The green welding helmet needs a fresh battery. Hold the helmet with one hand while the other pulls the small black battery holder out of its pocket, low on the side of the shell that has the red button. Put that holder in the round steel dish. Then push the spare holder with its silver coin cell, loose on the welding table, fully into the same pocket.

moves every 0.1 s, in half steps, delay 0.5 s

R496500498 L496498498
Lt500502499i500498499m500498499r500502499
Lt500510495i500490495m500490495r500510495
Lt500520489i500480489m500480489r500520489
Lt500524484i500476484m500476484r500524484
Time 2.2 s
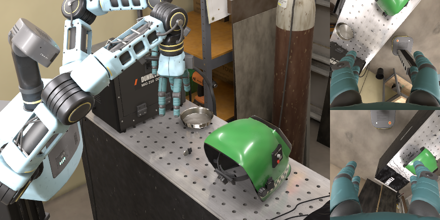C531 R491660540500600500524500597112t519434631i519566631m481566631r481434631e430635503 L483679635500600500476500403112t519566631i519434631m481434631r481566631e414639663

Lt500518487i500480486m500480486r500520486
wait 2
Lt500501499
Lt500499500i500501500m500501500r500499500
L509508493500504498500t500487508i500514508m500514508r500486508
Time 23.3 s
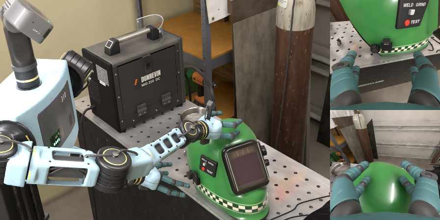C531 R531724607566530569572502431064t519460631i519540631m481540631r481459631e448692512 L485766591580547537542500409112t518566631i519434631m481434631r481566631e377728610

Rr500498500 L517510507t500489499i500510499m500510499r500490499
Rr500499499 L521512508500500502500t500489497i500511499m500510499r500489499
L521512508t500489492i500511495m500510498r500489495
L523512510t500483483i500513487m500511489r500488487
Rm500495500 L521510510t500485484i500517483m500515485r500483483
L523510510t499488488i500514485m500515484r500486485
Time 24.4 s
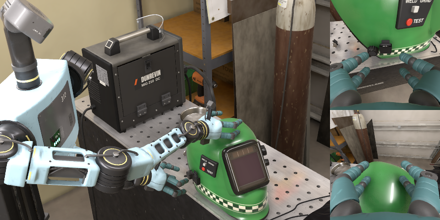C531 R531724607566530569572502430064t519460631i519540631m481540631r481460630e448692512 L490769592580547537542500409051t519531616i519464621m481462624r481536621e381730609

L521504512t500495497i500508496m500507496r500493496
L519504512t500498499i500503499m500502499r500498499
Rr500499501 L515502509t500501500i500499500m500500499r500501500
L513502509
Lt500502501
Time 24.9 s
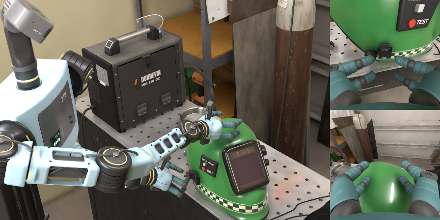C531 R531724607566530569572502431064t519460631i519540631m481540631r481460631e448692512 L495770594580547537542500409034t518525609i519475610m481474611r481525610e384731609

hold
hold
hold
hold
hold
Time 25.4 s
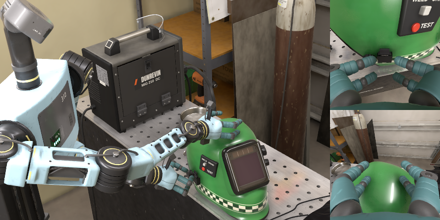C531 R531724607566530569572502431064t519460631i519540631m481540631r481460631e448692512 L499771595580547537542500409030t518523608i519477609m481477609r481523609e387733609

L502502504
Rm500495499 L504502504
hold
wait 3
R500512504500502502500m500494500r500499500 L506500504
L511500509
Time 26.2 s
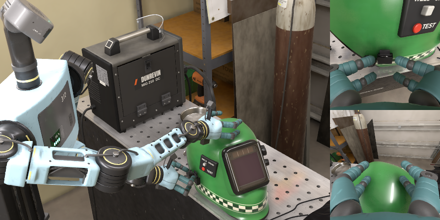C531 R531724607566530569572502431064t519460631i519540631m481540631r481460631e448692512 L499771596580547537542500409032t518524609i519476609m481476609r481524609e388733609

L515502511
L517502511
Rm500494501
hold
Rr500499500
Rr500499500 Lt500495500i500505500m500505500r500495500
R500512504r500499500
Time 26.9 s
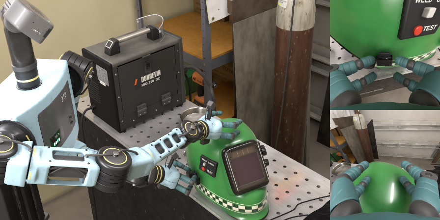C531 R531724607566530569572502431064t519460631i519540631m481540631r481460631e448692512 L501771597580547537542500409032t518524609i519476609m481476609r481524609e389733609

Lt500495500r500495500
Lt500495500i500505500m500504500r500495500
Lt500495500i500505500m500504500r500495500
Lt500495500m500504500r500495500
Rm500493500 Lt500495500i500505500m500504500r500495500
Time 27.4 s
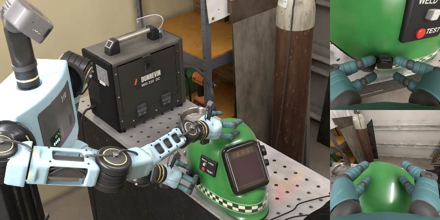C531 R531724607566530569572502430064t519460631i519540631m481540631r481460631e448692512 L502771597580547537542500409028t518522609i519478609m481478609r481522609e390734609

Lt500495500i500505500m500504500r500495500
Lt500495500m500504500r500495500
Lt500501500i500499500m500504501r500495500
Li500500499m500504500r500495500
Lm500505500r500495500
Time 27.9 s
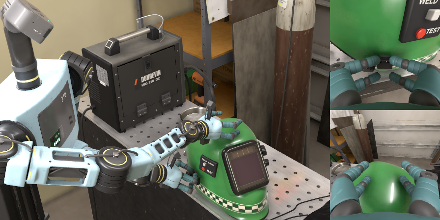C531 R531724607566530569572502430064t519460631i519540631m481540631r481460631e448692512 L502771597580547537542500409013t518514609i519485609m481484608r481515609e390734609

Lm500505500r500496500
Lm500505500
Lt500497498i500504498m500503498r500497498
Lt500491494i500513491m500511490r500488490
Rr500500501 Lt500487489i500520483m500517482r500482481
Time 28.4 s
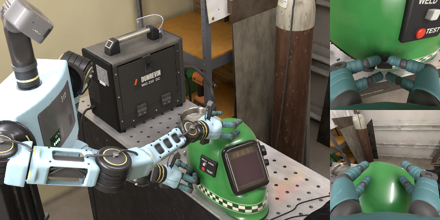C531 R531724607566530569572502430064t519460631i519540631m481540631r481460631e447692512 L502771597580547537542500409011t518513609i519486609m481490609r481508609e390734609

Lt500485488i500522480m500518481r500481480
hold
hold
hold
Li500522479
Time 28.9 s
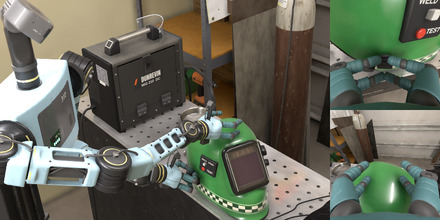C531 R531724607566530569572502430064t519460631i519540631m481540631r481460631e448692512 L502771597580547537542500409010t518512609i519486609m481494608r481504608e390734609

hold
Rr500499500
Rm500492500
hold
Rm500492499
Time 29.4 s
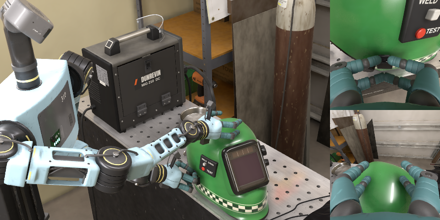C531 R531724607566530569572502431064t519460631i519540631m481540631r481460631e448692512 L502771597580547537542500409009t519512608i519486609m481494607r481504607e390734609

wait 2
L502498502
L502496502
Rr500500499 L502492502
L502488502
Rr500501500 L502484502
Rm500493500 L500480502
L500476502t500487489i500523477
L500474500
Rr500501501 L498472500
L496474500
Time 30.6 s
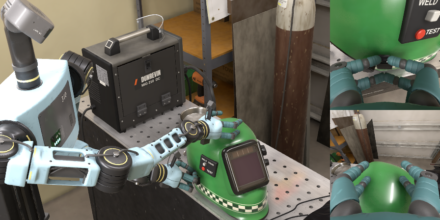C531 R532724608566530569572502431064t519460631i519540631m481540631r481459630e448692512 L502771598580547537542500409009t519511608i519486610m481494607r481504607e390734609

L494476500
Rm500492501 L492482499
L488488497
L484490495
Rm500492500 L486494495
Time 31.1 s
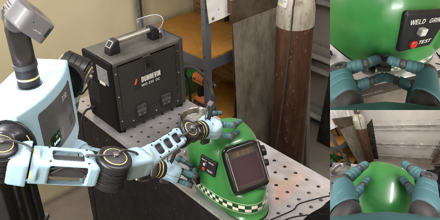C531 R532724608566530569572503430064t519460631i519540631m481540631r481460631e447692512 L502766597580547537542500409009t519511608i519486610m481494607r481504607e389733609

hold
Li500523475
hold
hold
Rm500492499 L476488500498498502500t500489491i500521479m500516485r500484485
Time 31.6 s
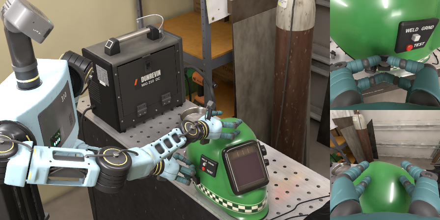C531 R531724607566530569572503430064t519460631i519540631m481540632r481460631e448692512 L500763597580547537542500409009t519511608i519486610m481494607r481504607e387733609

L456472504498492504500t500490493i500519481m500514487r500486487e473488512
L445448538495478512500t500491494i500518483m500513489r500487489e473488512
L452430578494464520500t500492495i500517484m500512490r500488490e490496503
L467420618494456530500i500517485m500511491r500489490e520510502
L481420639495452536500i500516486r500489490e547522488
L492426650497454538500t500492494i500515488r500489491
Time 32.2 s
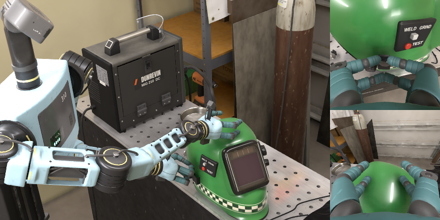C531 R531724607566530569572503430064t519460631i519540631m481540631r481460631e447692512 L499762596580547537542500409009t519511608i519486610m481494607r481504607e386732608

L502434655499458540500m500510491
L509444659497462540500i500514489r500490491
L517454662497466540500i500513490m500510492e638524485
L523464666495472538500e645516496
L527474667493478534500e648504500
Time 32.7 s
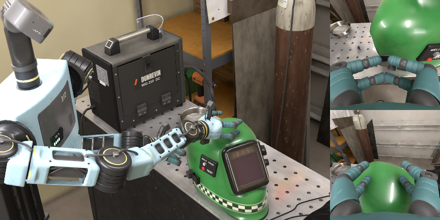C531 R531724608566530569572503431064t519460631i519540631m481540631r481460631e448692512 L490750611564558550560504420009t519512610i519487608m481494608r481504608e385732610

L533486669489486531500r500490492e649492494
L535500667488492527500e649478494
Rr500499500 L539516666484502523500e642468503
Rr500499500 L541532664480512519500e635458519
Rr500500501 L546546658477522512500e619456544
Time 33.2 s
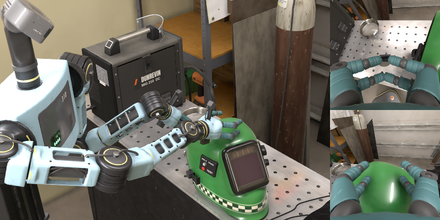C531 R531724607566530569572503430064t519460631i519540631m481540631r481460631e448692512 L492740642532572561574521436009t519513610i519487608m481494608r481504608e408737606

Rm500492500r500501500 L546560654473532508500e612448557
L546574646470542502500e607438567
L547586638466550495500t500491493i500512491e602426580
L547594620465556489500e587418595
L544592602467556487500e565416612
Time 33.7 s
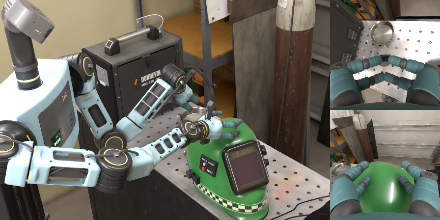C531 R532724608566530569572503430064t519460631i519540631m481540631r481459631e448692512 L498740674515582555572529437009t519513610i519487608m481494608r481504608e436733607

L538580579473550486500e541422612
L530560557479540486500e522434600
L519536534487526489500e509456569
L513516515
hold
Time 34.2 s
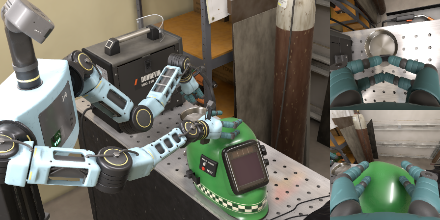C531 R531724608566530569572503430064t519460631i519540631m481540631r481460631e448692512 L507755703524592532551516416009t519513610i519487608m481494608r481504608e457721621

hold
Rr500501501
hold
Rm500493500 L498502502t500491492i501512492
L498512504
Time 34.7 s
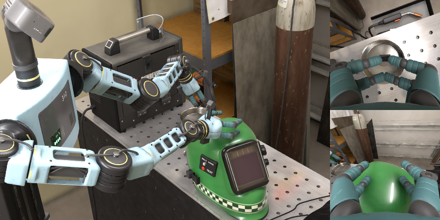C531 R531724608566530569572502430064t519460631i519540631m481540631r481460631e447692512 L513767714536593511529500404009t519513610i519487608m481494608r481504608e462709638

L496524506e499496510
L495542508e499492516
L495556510e496490522
L495564508t500493495i501514488e494490528
Rr500501500 L496566506e492492529
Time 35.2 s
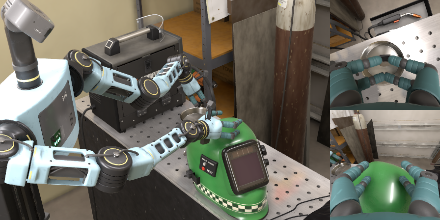C531 R531724608566530569572503430064t519460631i519540631m481540631r481460631e448692512 L513767714536593510528500404009t519512610i519487608m481494608r481504608e462709639

L498556502e490492525
L500542500e492494521
L500524500t500494497i501515487
hold
hold
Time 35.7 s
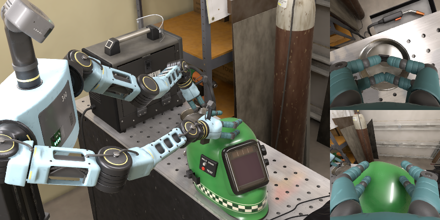C531 R531724608566530569572503431064t519460631i519540631m481540631r481460631e448692512 L513775715536593510528499404009t519511607i519486611m481494608r481504608e461708642

hold
hold
hold
hold
hold
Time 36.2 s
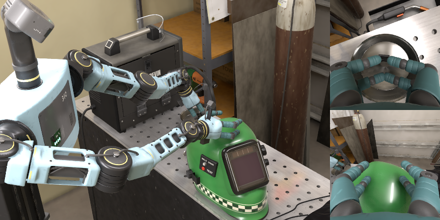C531 R531724608566530569572503430064t519460631i519540631m481540631r481460631e448692512 L512783716536593510528500404009t519511608i519486610m481494608r481504608e460707646

L498500498
L498500498500502500500
hold
Lt500492494i501513489
hold
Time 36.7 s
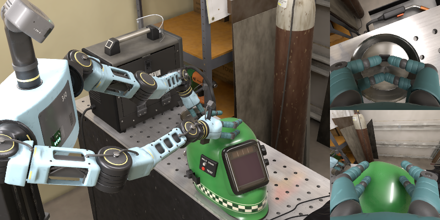C531 R531724608566530569572503430064t519460631i519540631m481540631r481460631e448692512 L512783716536593510528500404009t519512609i519487609m481494608r481504608e460707646

hold
Lt500496497i500507495m500505496r500495496
Lt500500501i500501500m500499500r500499500
Lt500502500i500498500m500498500r500502500
Lt500505500i500495500m500496500r500504500
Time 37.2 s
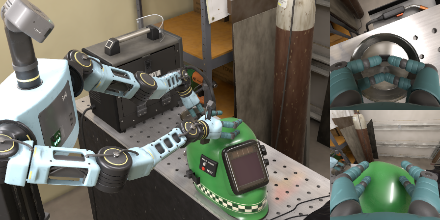C531 R531724608566530569572503430064t519460631i519540631m481540631r481460631e448692512 L512783715536593510527500404009t519512609i519487609m481494608r481504608e460707645

Lt500511500i500489500m500488500r500515500
Lm500486500r500517500
Lm500488501
Lr500508500
hold
hold
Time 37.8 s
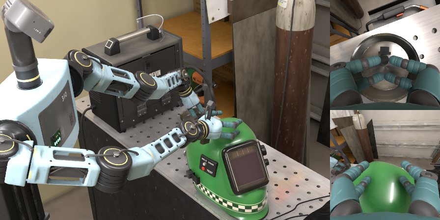C531 R531724608566530569572503430064t519460631i519540631m481540631r481460631e448692512 L512783715536593510527500404019t519518609i519482609m481488608r481509609e460707645

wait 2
L500474500
L500448498500498502500
L499420482498494504500
L497410462493486507500
L496432421489472515500
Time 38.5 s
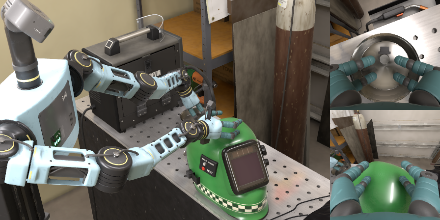C531 R531724608566530569572503430064t519460631i519540631m481540631r481460631e448692512 L512783715536593510527500404032t519524610i519476609m481477609r481524609e460707645

L491464387486458521500
L485494362488450525500
L480512354490450523500
Rm500492501 L472522351494456520500
L470526353497464514500
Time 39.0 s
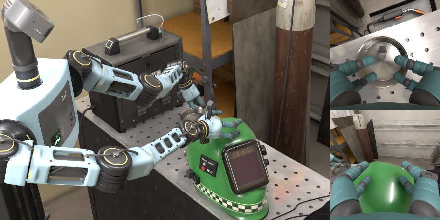C531 R531724608566530569572503430064t519460631i519540631m481540631r481460631e448692512 L512771712534594510531499405032t519524610i519476609m481476609r481524609e465706639

L467526361497474510500
L470524371497482508500
Rm500493500 L474520394
L478516418498494504500
Rm500493499 L486510449
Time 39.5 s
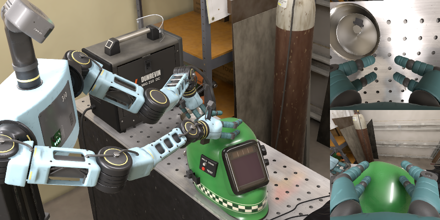C531 R532724608566530569572503430064t519460631i519540631m481540631r481460631e448692512 L508771686518598512559499419032t519524610i519476609m481476609r481524609e470707613

hold
hold
hold
hold
L500512502498502500500
